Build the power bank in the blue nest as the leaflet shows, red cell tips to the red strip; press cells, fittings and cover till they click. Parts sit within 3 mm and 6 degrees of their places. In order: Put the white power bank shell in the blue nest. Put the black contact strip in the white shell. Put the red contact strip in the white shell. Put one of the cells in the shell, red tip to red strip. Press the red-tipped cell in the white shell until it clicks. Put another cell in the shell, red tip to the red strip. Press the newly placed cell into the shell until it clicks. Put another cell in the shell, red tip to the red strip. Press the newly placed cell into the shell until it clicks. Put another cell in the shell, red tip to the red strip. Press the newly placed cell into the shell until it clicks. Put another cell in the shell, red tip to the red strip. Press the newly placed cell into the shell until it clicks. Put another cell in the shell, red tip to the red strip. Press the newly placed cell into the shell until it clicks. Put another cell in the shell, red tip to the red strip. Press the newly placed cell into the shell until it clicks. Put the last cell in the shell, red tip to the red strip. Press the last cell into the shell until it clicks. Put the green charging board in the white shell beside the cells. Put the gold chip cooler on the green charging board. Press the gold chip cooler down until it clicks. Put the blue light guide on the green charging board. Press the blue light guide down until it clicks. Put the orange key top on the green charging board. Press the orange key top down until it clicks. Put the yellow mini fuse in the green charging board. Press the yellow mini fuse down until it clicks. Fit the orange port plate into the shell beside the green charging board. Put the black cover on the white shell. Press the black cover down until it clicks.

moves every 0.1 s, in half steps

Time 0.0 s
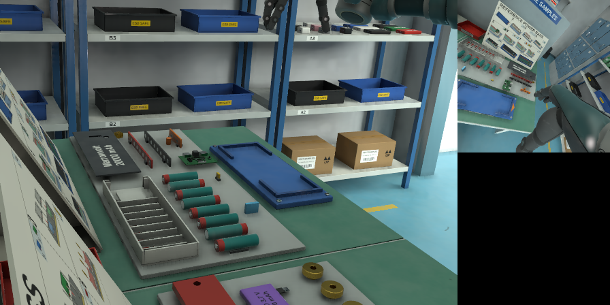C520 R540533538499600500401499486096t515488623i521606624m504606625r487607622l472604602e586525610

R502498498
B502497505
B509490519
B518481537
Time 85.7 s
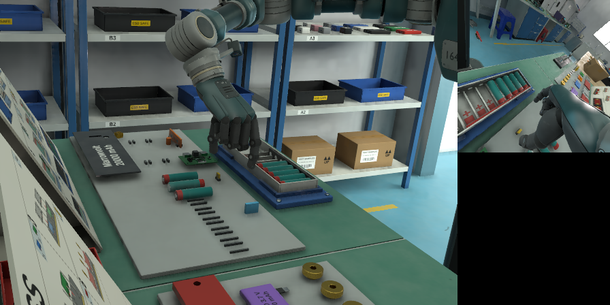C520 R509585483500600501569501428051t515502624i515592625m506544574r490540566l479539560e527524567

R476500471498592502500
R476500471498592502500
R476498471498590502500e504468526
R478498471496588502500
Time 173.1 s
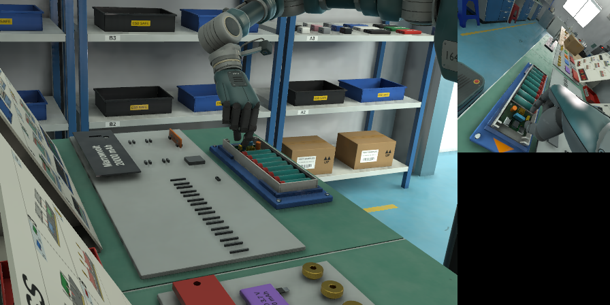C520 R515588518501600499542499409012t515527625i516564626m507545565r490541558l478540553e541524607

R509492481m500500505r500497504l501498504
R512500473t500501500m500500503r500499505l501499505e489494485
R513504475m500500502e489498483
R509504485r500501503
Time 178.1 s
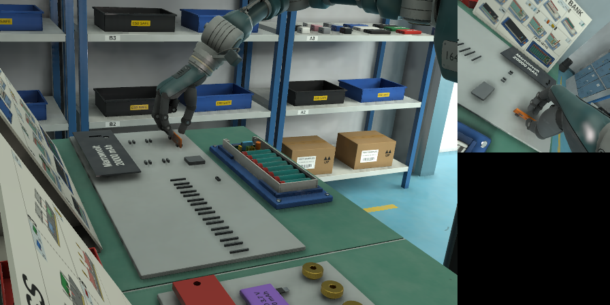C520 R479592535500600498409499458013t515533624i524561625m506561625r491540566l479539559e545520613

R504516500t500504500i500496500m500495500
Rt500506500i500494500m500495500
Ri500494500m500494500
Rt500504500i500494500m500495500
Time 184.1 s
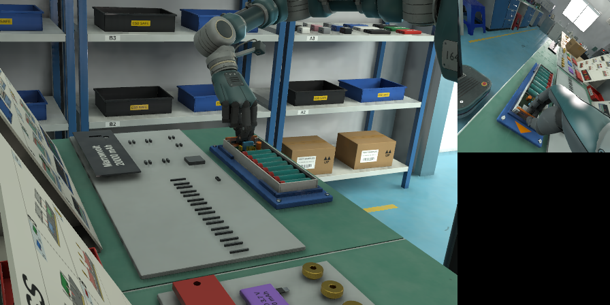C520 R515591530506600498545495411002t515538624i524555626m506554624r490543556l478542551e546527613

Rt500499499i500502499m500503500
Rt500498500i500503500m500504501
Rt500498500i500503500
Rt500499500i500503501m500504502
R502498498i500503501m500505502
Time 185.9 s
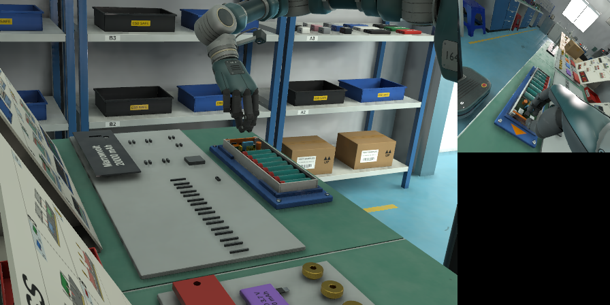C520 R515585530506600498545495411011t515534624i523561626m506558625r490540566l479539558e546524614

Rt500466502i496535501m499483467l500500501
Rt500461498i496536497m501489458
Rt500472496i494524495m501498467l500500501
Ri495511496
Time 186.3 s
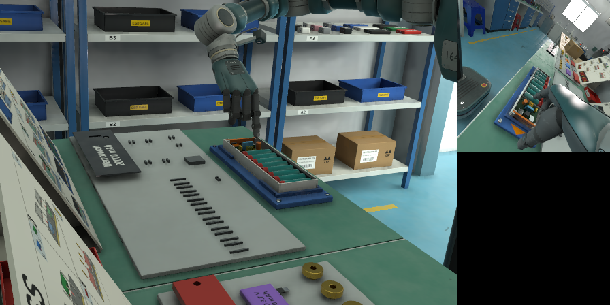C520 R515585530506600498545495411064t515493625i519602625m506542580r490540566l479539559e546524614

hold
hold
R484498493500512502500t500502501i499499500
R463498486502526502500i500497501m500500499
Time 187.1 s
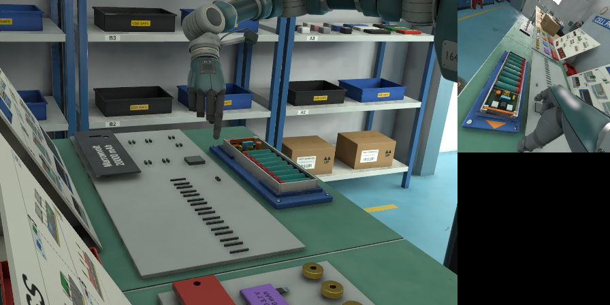C520 R500585525505600499512498401062t515494624i515597626m506544573r490540566l478539559e543525609

R404498466502568504500i500504499e474488464
R404498466502568504500e471488458
R402498466502568504500e471490452
R402496466502568506500e464486438
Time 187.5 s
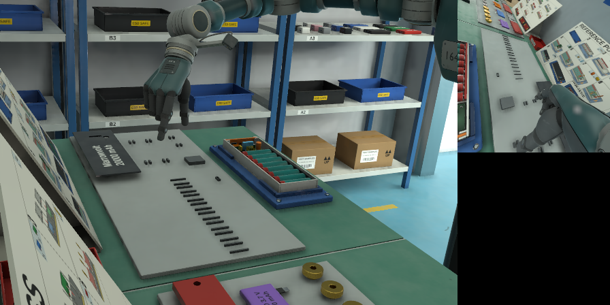C520 R479585518504600498464500407066t515491624i515601625m506543574r490540566l478539560e537522600

R402496466502568506500
R404498466502568504500
R406500466500566504500
R414502467500560506500
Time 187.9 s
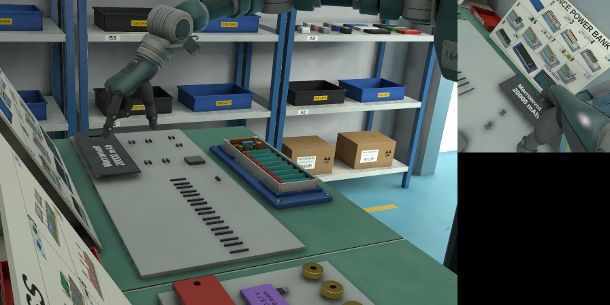C520 R459585511502600498425500434067t515491624i515602625m506543574r490540566l478539560e530520584

R439514478502544504500
R465526488502526504500e489510447
R488526497500512502500
R498514498500504502500
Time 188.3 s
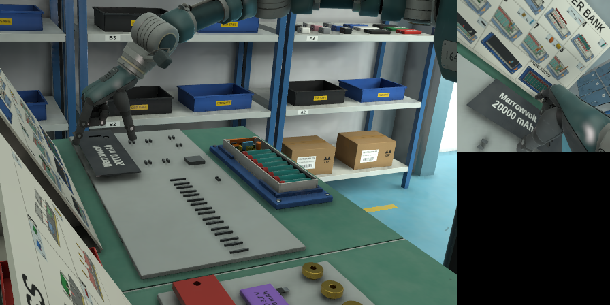C520 R446589507500600498410499457067t515491624i515602625m506543574r490540566l478539560e528521573

hold
hold
hold
R502512500
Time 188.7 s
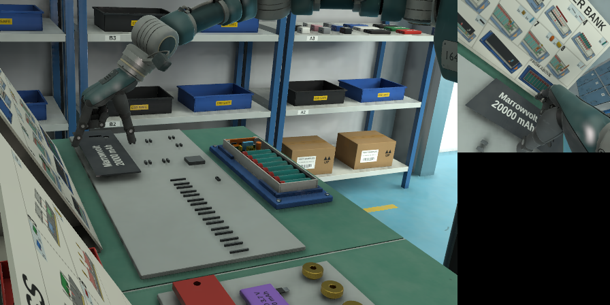C520 R446590507500600498409499458067t515491624i515602625m506543574r490540566l478539560e527522573

R502526500500502502500t500504500i500498500
R504526498t500509500i500492500
R504516498t500508501i500492501
R504506500t500506501i500495501m500500499r500500499l501500499
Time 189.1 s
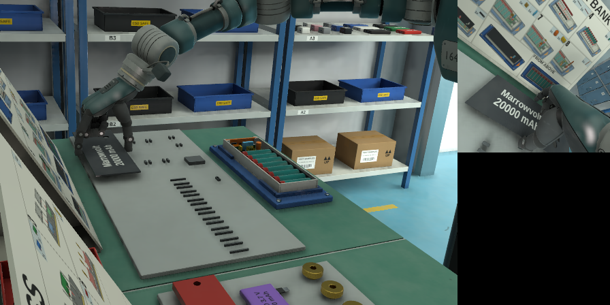C520 R446595507499600498409498459056t515498624i515595626m506543574r490540566l478539560e527524572

Rt500511501i500491501m500500497r500500497l501500497
Rt500513501i500488501
Rm500500497r500500497l501500497
R502496500m500500497r500500497l501500497
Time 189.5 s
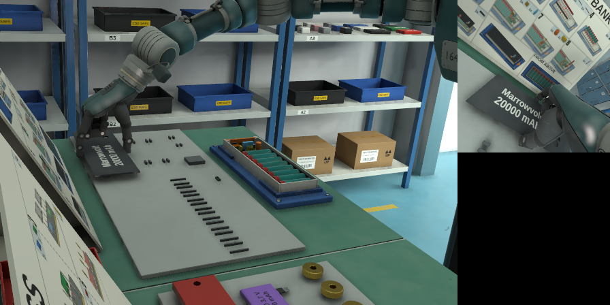C520 R446595507499600498409498459052t515501625i515593626m506544571r490540563l479539557e527524572

R502490500m500500497r500500497
R504480500m500500497r500500497l500500498
R504464500m500500497r500500497l500500498
R510452497
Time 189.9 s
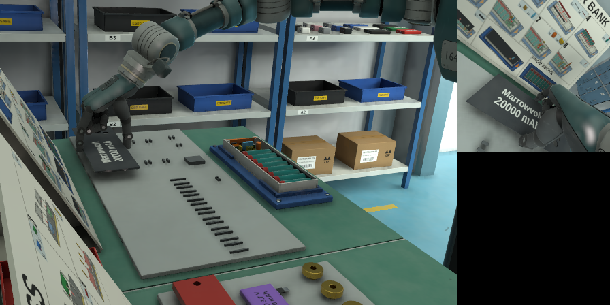C520 R446592507499600498409498459052t515501625i515593626m506544567r490540560l479539554e528523573

R540452496m500500497r500501498l500501498
R576460495
R598474496
R608488494m500501498r499501499l500501499e517476551
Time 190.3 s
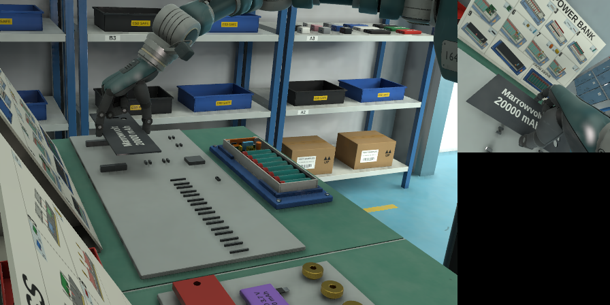C520 R459584506498600498409498459052t515501625i515593626m506544564r490541558l479540552e530517583

R612500493e515480543
R614500493
R614500493r500501499l500501499
R612500493500498498500
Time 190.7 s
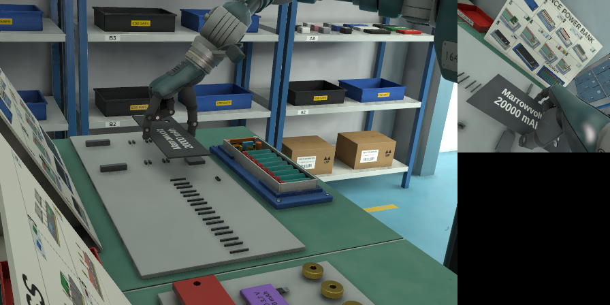C520 R481584505498600498409497459053t515501625i515593626m506545563r490542557l478541551e533515592

R612502493e509500521
R612500493e509498517
R614500493e505498510
R612502495
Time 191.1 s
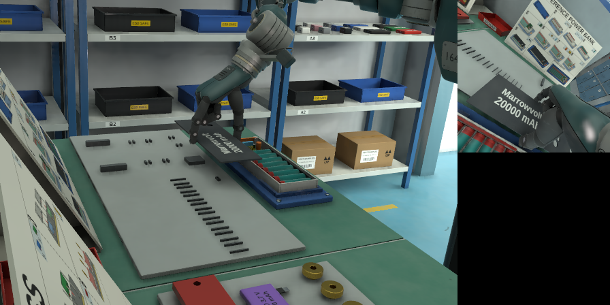C520 R504584505498600498409498458053t515501625i515593626m506545563r490542556l478542551e534515596

R608496494
R604504494
R580512493
R552522495
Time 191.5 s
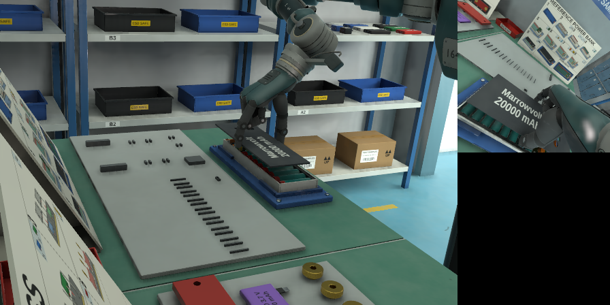C520 R524585504498600498409498458053t515501625i515593626m506545563r490542556l478542551e534517594

R524522499e496506494
R510514499
R504504500
hold
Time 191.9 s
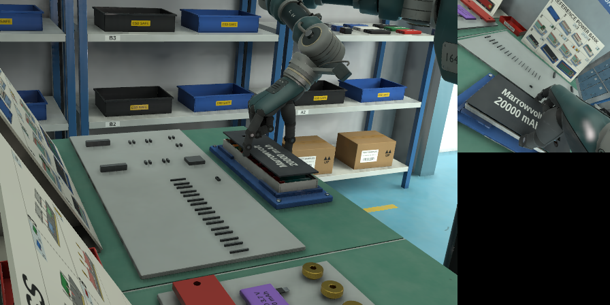C520 R527588504499600498409498458053t515501625i515593626m506545563r490542556l478542551e533518593

hold
R502500498
hold
hold
R504504500
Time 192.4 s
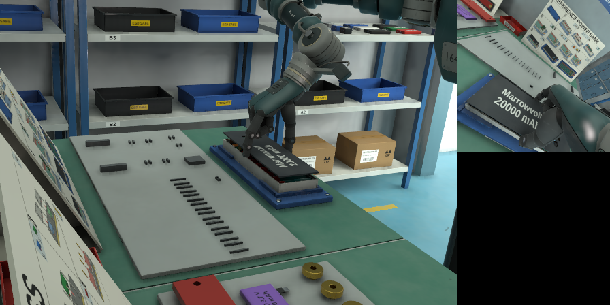C520 R527588504499600499409498458053t515501625i515593626m506545563r490542556l478542551e533518593

R504510500
R504512498
R504510498
R504508500
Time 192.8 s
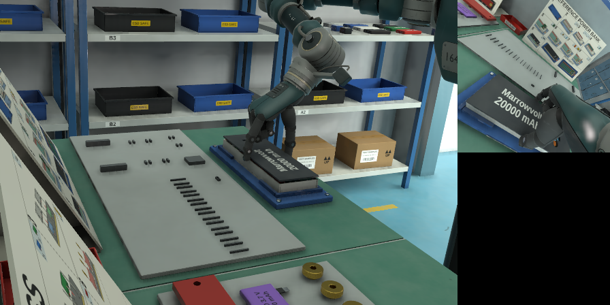C520 R527591503499600499409498458053t515501625i515593626m506545563r490542556l478542551e533520592

R502506500
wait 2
Rt500508501i500492501r500501500
Rt500503500i500497500
Rt500499500i500501500r500499500
R502502500t500499500i500501500r500499500
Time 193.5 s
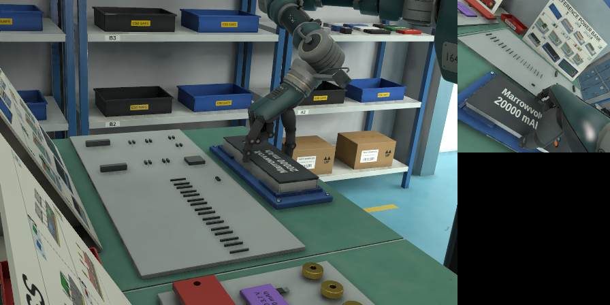C520 R527591503499600499409498458055t515500625i515594626m506545563r490542556l478542551e533520592

Rt500498500i500502500
Rt500498500i500502500
Rt500498500i500502500
Rt500497500i500503500m500499504r500500503l501498502
Rt500497500m500498507r500499504l501498505
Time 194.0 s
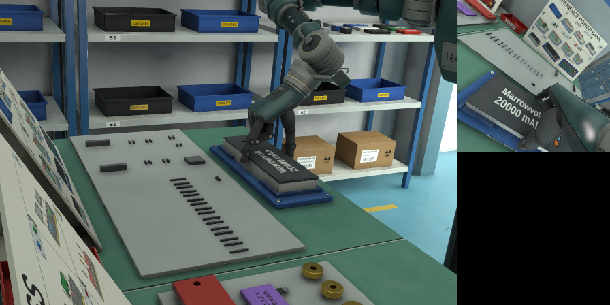C520 R527592504499600499409498458061t515495625i515599626m506544565r490541558l479541552e533520592

Ri500502500m500498507r500497504l500499504
R502496500t500499500m500500506r500499506l500499502
R502484498m500501505l500499504
R500470498
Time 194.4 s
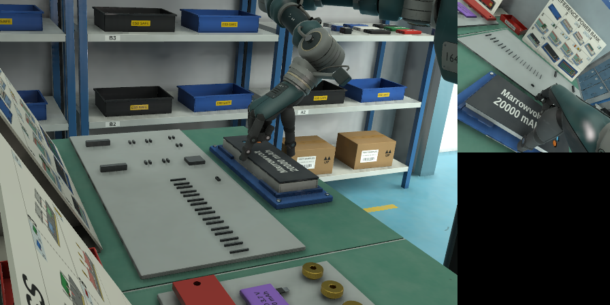C520 R527590503499600499409498458063t515494625i515600625m506543573r490540564l478539557e533520592

R490474493r500500502l501500504
R471486486
R448498475r500500501e493490486
R434502470e491492481
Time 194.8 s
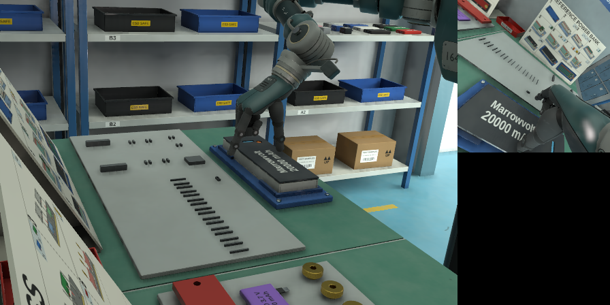C520 R519587500499600499409499458063t515494625i515600625m506544574r490540566l479539560e532518591

R455504479e495498486
R483510491e498504494
R502526500498500500500
R504542500
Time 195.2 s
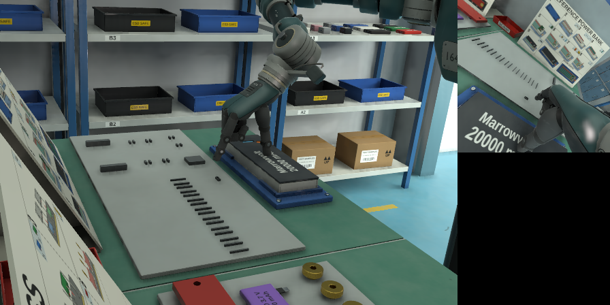C520 R514589498499600497409498458065t514492624i515600625m506544574r490540566l479539560e531518589

R506540502
Rt502502500
hold
Rt504505501
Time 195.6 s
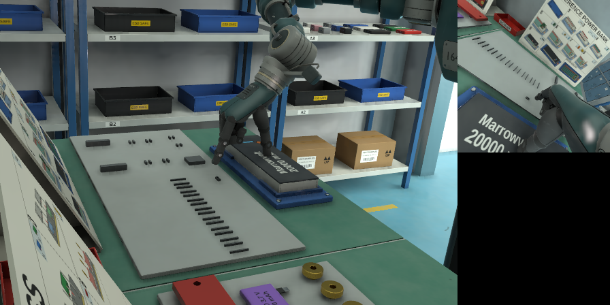C520 R514590497502600499409502458067t512489623i515600625m506544574r490540566l479539560e531518588

R510534507t505506502
R510538507t505507502
R510544507t506507502
Rt506509503
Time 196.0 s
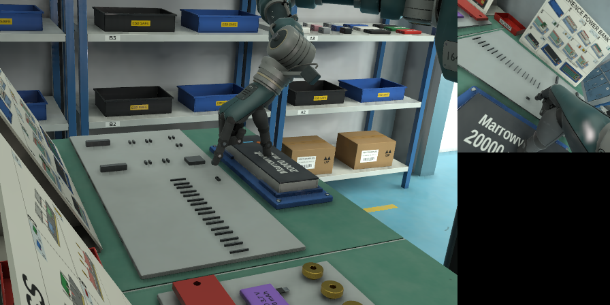C520 R514591497503600499409503458068t512488623i515600625m506544574r490540566l479539560e531518588

R513544509t507510503
Rt508511503
Rt508512503
Rt509513503
hold
R513540509t510514503
R513528509t510515503
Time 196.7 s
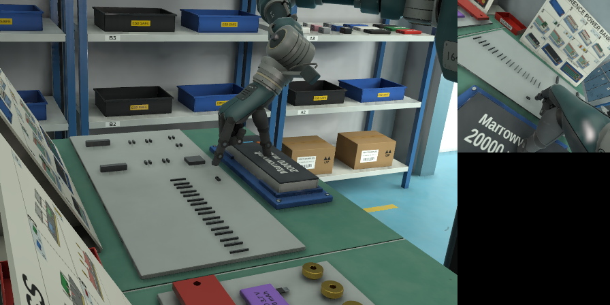C520 R514590497504600499410503457067t513490623i515600625m506544574r490540566l479539560e531518588

R510514507t510515503
R508500506t510514503
R506486502t510509503i501503499
R504470500t508504501i500506498e503488510
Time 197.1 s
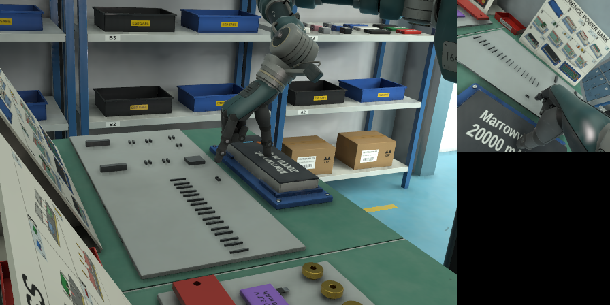C520 R515589498502600499410502457058t520499626i515600625m506544574r490540566l479539560e532518589

R504456500t503498500i500505498
R514438503t494490497
R522426507t492489497
R522432507e509466515
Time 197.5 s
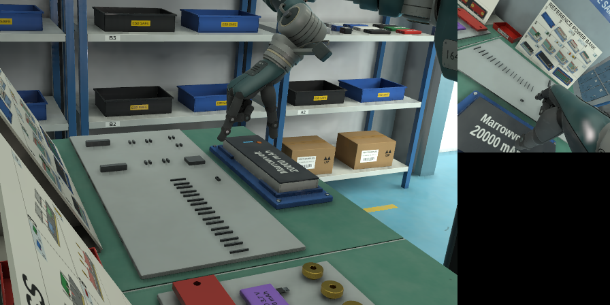C520 R517577499499600498409498458065t518492624i515601625m506544574r490540566l479539560e533513591

R520452505
R514472503
R508484502t499499500
R504494500
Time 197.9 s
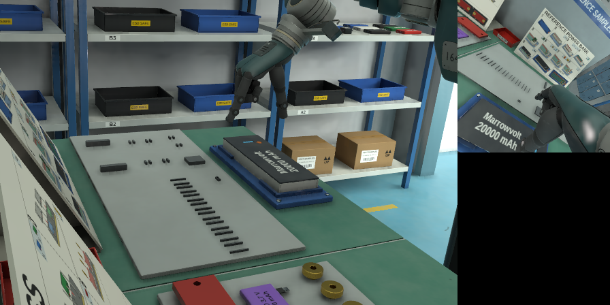C520 R520570500499600498409498458069t515488623i515601625m506544574r490540566l479539560e534509593

R504498500
hold
hold
hold
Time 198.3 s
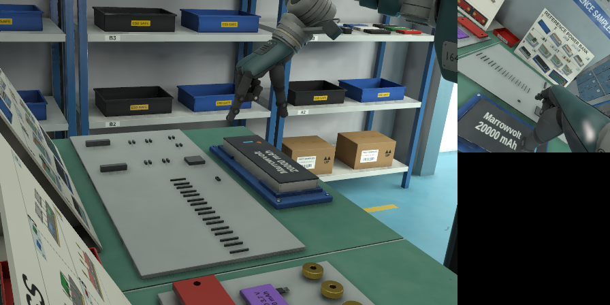C520 R520570500499600498409498458070t515488623i515601625m506544574r490540566l479539560e534509593

hold
hold
hold
hold
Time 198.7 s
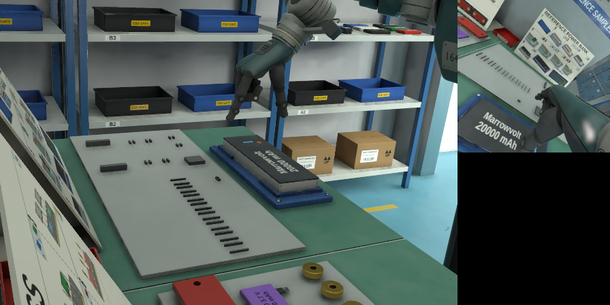C520 R520570500499600498409499458070t515488623i515601625m506544574r490540566l479539560e534509593

done
